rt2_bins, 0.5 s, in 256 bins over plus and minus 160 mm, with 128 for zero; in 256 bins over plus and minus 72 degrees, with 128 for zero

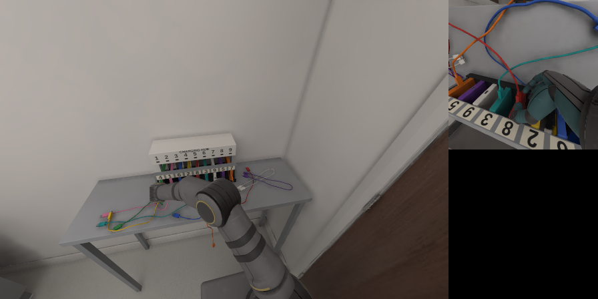R 549 170 927, 71 -70 -5, -3 4 -100, 14, tips 14 20 91, 14 57 92, 5 36 59. Base. Camera 25 142 1503, 79 -17 -59, -21 -98 0

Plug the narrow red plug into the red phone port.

0 115 104 168 152 118 101 214 128 129 128 128 128 128 128 128 128 128 128 128
